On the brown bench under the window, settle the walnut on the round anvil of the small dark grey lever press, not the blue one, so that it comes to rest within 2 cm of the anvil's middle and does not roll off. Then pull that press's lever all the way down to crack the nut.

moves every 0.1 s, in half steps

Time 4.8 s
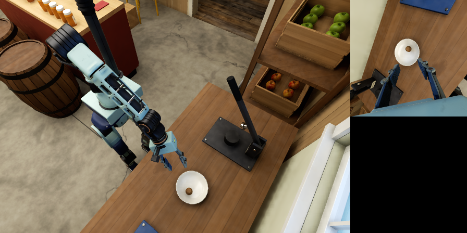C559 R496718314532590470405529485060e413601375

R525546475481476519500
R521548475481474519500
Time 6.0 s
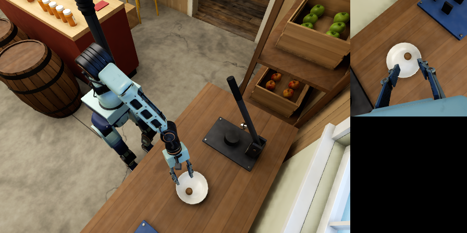C559 R502735306521589460411500454060e433611365

R505512493
R511524487500500500488
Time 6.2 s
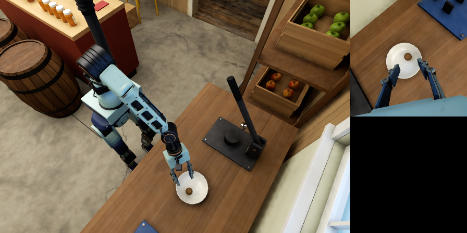C559 R503737305521589460411500454060e434611365

R518540479
R521550472e533536468
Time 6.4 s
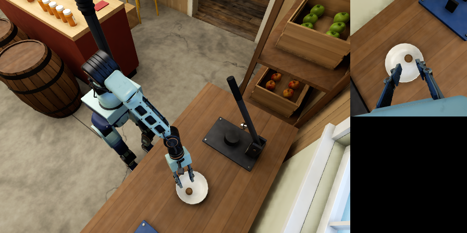C559 R505742302521589460411500454048e437615362

R521548475e530536472
R515542478e527532478
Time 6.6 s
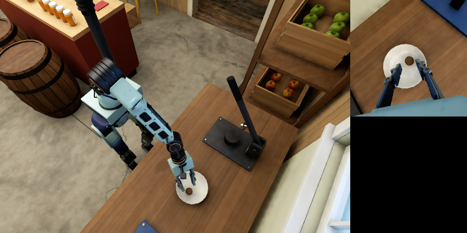C559 R507748299520590460411500454048e441619358

R511536483e524528485
R509534484e521524488
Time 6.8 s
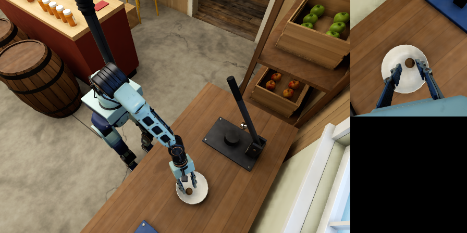C559 R508752297520589460411500454048e443622356

R507528487499500498500e518520490
R506520490e514514492
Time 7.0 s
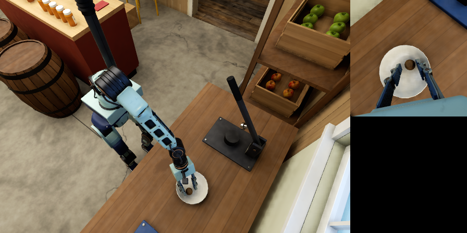C559 R509755296521589460411500454048e445625355

Re507506496
R500502500
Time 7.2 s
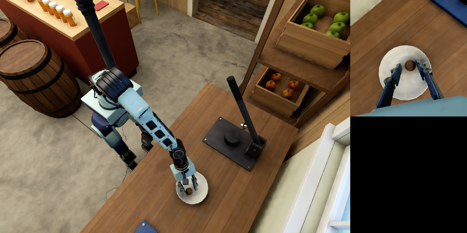C559 R509755296521589460411500454048e446625354

hold
R500500500
R500500500500500500481
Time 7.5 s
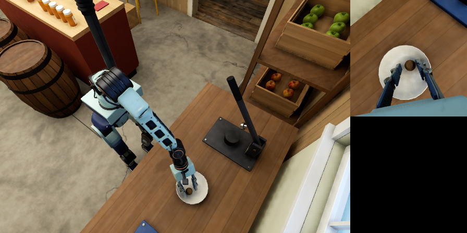C559 R509755296521589460411500454048e446625354

hold
R500500500
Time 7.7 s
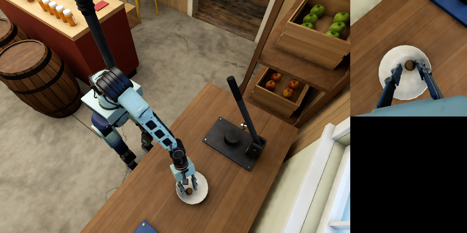C559 R509755296521589460411500454042e446625354

hold
hold
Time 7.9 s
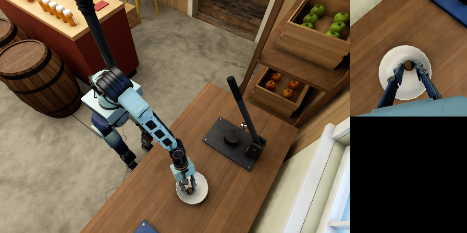C559 R509755296521589460411500454034e446625354

hold
R500494500
R499480503500496500500
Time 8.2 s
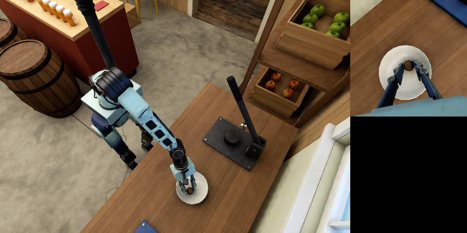C559 R509755296521589460411500454034e446625354

R498458508499492498500
R499430514497488499500
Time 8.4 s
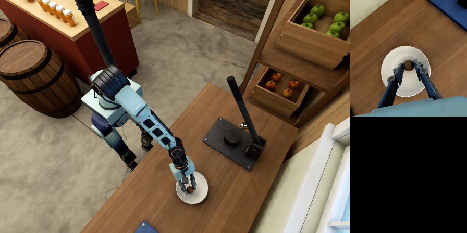C559 R509751297523589460413500451034e443622356

R508418527497484499500
R528432551499480498500
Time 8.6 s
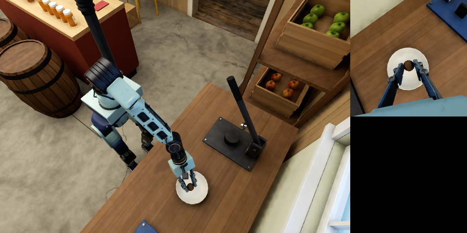C559 R510741299526588460416500446034e438617358

R549456569499480498500e487478526
R563478577497480499500e513488527
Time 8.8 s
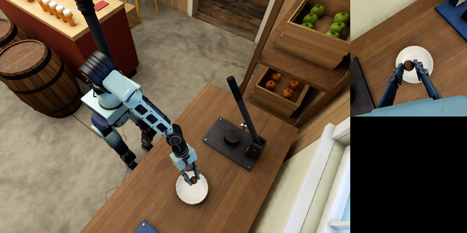C559 R515736307530588462420501439034e436614361

R567496582496482497500e529496528
R568500583498482496500e533500527
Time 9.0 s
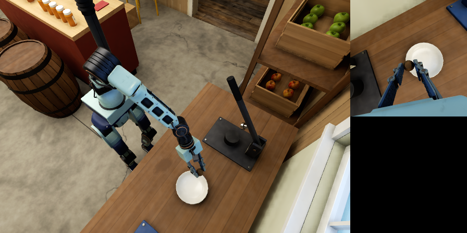C559 R523735316533587463425500434034e439614365

R567500582499482498500e532502526
R567498582498482496500e534504525
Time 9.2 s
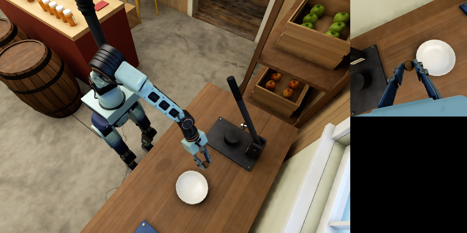C559 R528735323535587464428500430034e443614368

R567500582498484496500
R567500584498482496500
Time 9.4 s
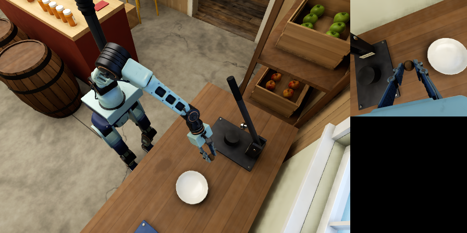C559 R537735334539586466434500425034e447614371

R566500583498482496500
R568500583498482496500
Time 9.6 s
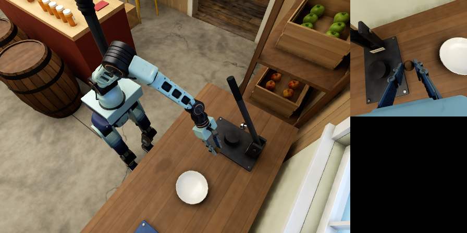C559 R545735344542585468440500420034e451615374

R568500579499482498500
R566502575499484498500e534522509
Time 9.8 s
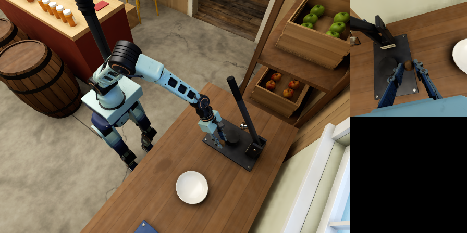C559 R552735353544585471445500416034e455617376

R563506566499486498500
R558512548499490498500
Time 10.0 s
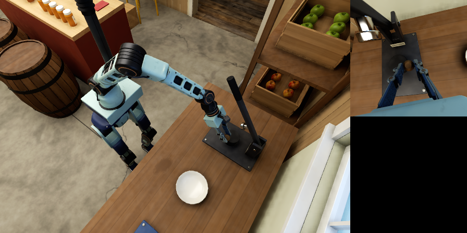C559 R559736360546584473449500414034e459620376

R552516533
R542516518
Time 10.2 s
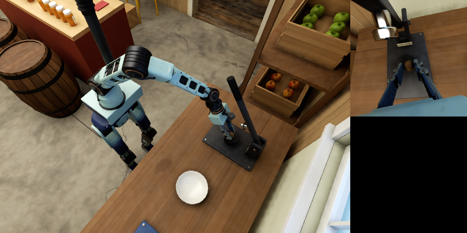C559 R564737363547584473451500413034e463624377

R529512511
R513506507
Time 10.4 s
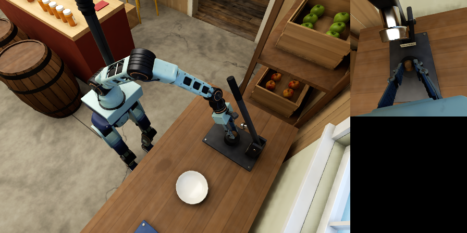C559 R569739365547584474451500413034e466626377

R503502501
hold
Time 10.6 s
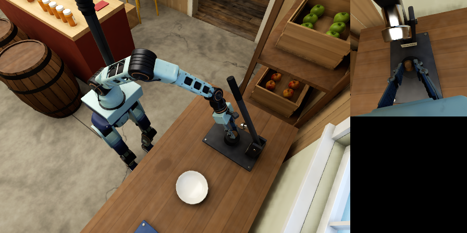C559 R569739366547584474451500413034e466627378

hold
hold
R501502497
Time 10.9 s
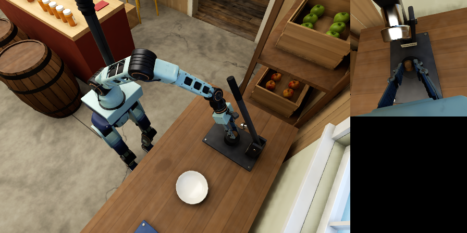C559 R569740366547584474451500413034e466627377

R503506496
R505508497
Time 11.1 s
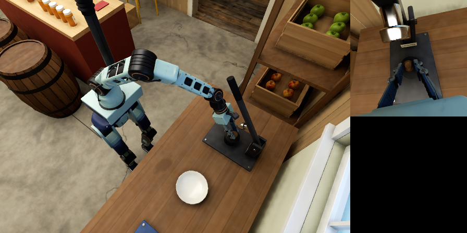C559 R570740365547584474451500413034e467627377

R504508498
R502508499
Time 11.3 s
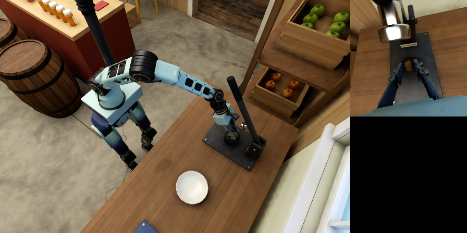C559 R570741365547584474451500413034e467628377

R500508500
R500500500
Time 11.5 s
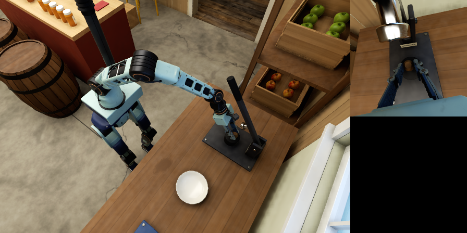C559 R570741365547584473451500413034e468628377

hold
hold
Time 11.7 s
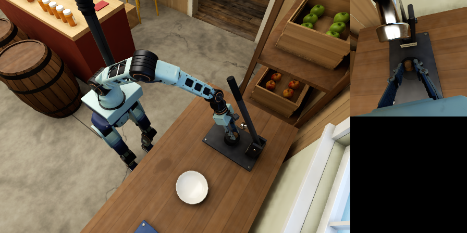C559 R570741365547584474451500413034e467628377

hold
hold
hold
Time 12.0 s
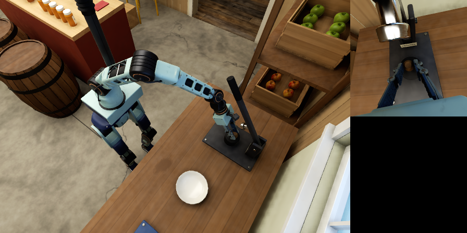C559 R570741365547584474451500413034e467628377

R500500500500500500518
hold
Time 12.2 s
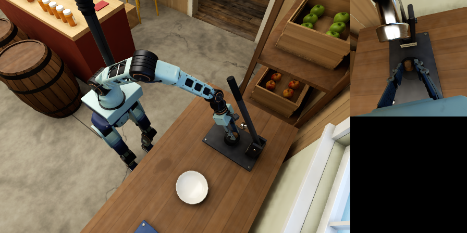C559 R570741365547584474451500413042e467628377

hold
hold
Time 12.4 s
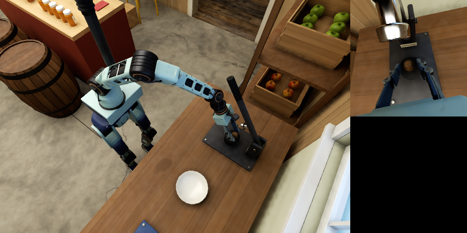C559 R570741365547584474451500413052e468628377

hold
hold
R491486505
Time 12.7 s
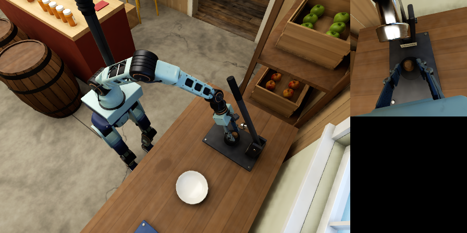C559 R570741365547584474451500413052e468628377

R482470512500500500508
R468448520
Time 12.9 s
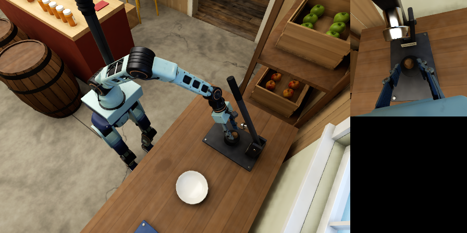C559 R567737367547584474451500413059e465625378

R458432527
R454420532500504500500
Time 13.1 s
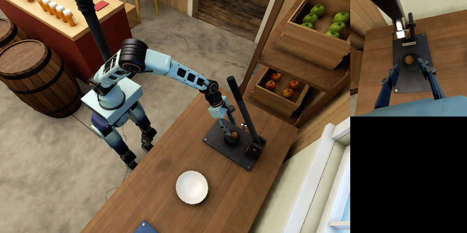C559 R562728370548584473451500413060e460619380

R454414532500506500500
R457412535501506502500
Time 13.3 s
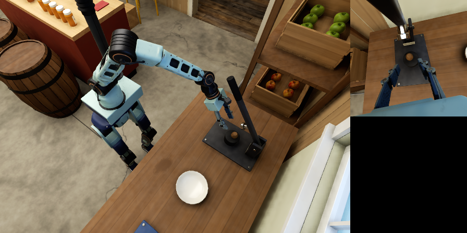C559 R557718374548584472449501414060e453612384

R457412535500508504500
R457410535499508503500e441460525
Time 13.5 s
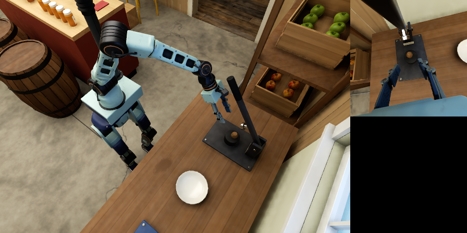C559 R553709377546584471446500416060e446607387

R457412535501506502500
R458410532501508502500
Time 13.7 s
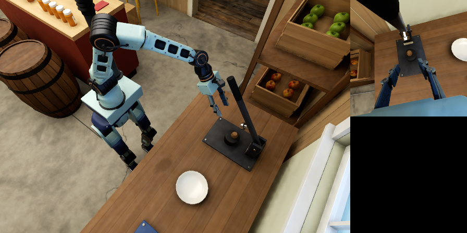C559 R548699381545584470444501417060e439603390

R463408529501508502500
R476404522502506504500
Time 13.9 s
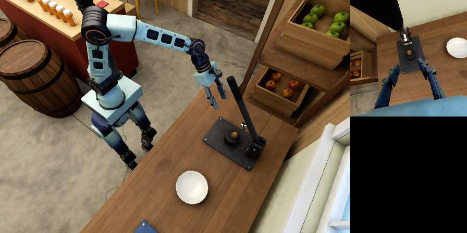C559 R545688384544584469442501419060e433600394

R488400511503506505500
R504404500506504511500
